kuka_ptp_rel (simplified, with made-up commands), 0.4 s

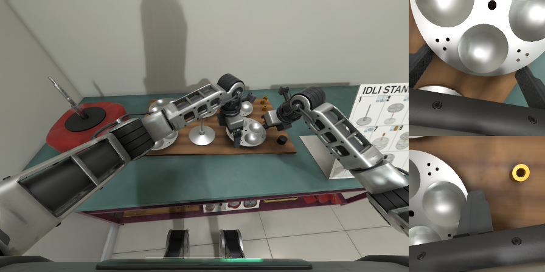R joints 31 41 -28 103 -137 86 17, 513 -258 43, 41 9 -91, 24 -97 1, 0. L joints 62 -7 -64 63 -126 91 -15, 477 -106 40, 4 -16 -99, -97 -25 0, 110. Torso joints 363. Base. Head 0 50. Camera 118 -1 452, 64 0 -77, 0 -100 0

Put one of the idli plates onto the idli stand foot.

R: PTP_REL {A1 10.29, A2 -2.82, A3 -1.93, A4 5.10, A5 1.74, A6 13.00, A7 9.23}
L: PTP_REL {A1 5.77, A2 4.72, A3 4.32, A4 7.73, A5 6.31, A6 8.75, A7 -0.81}
